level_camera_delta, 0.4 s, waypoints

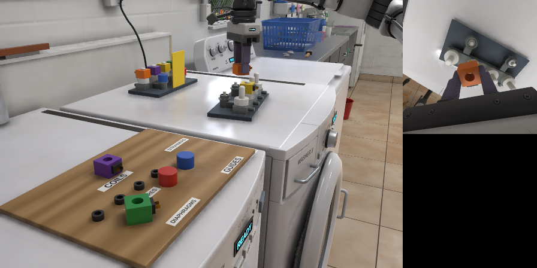R 112 188 1000, 1 100 0, -33 1 94, 35. Base. Camera 317, 0 36 93, 100 0 0

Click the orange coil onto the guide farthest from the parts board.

R555501610501558500488 B500500500
